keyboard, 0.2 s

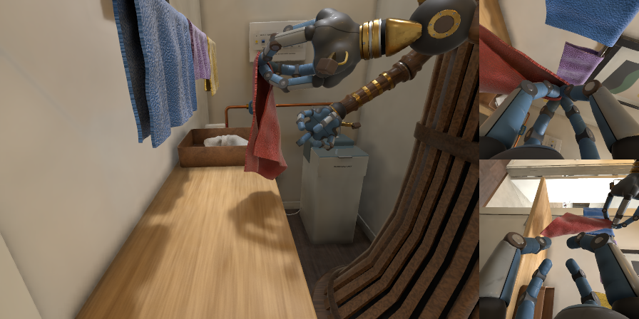R 218 216 751, -58 9 -81, -61 -70 37, 46, tips 0 -33 179, 33 0 179, 0 33 179, -33 0 179. L 56 -2 543, -85 16 50, -51 -48 -71, 5, tips 0 13 175, 12 2 174, -3 -11 175, -14 -1 176. Base. Camera 1202, -1 36 93, 100 3 0

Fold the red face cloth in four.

R> x1 L> a1 f1 w2 i4 q2 l5 x5
